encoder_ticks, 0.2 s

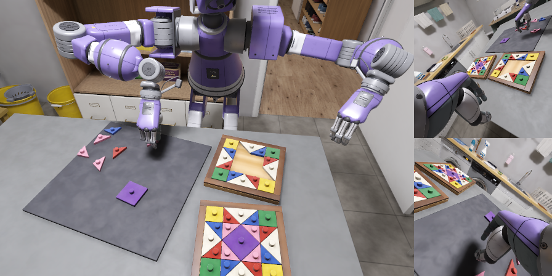R joints 134 56 -108 138 52 -77 90, 449 -145 66, 0 0 -100, 100 0 0, 14, tips 15 27 125, 15 67 125, 6 43 74, -10 40 66. L joints 31 82 20 102 104 -78 -29, 446 404 151, 0 0 -100, -76 65 -1, 25, tips 15 -27 124, 21 -67 125, 4 -67 125, -12 -67 122. Torso joints 366. Base. Camera 1040 86 638, -74 -8 -67, -11 99 1
3571,2682,817,3619,2635,1177,3067,14,15,27,125,15,67,125,6,43,74,-10,40,66,2405,2977,2272,3213,3231,1155,1721,25,15,-27,124,21,-67,125,4,-67,125,-12,-67,122,366,0,0,2048

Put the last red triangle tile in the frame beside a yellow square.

3589,2779,791,3616,2632,1185,3041,13,15,27,125,14,67,126,6,44,73,-10,40,65,2403,2977,2270,3214,3230,1156,1720,25,15,-27,124,21,-67,125,4,-66,125,-12,-67,122,367,0,0,2048
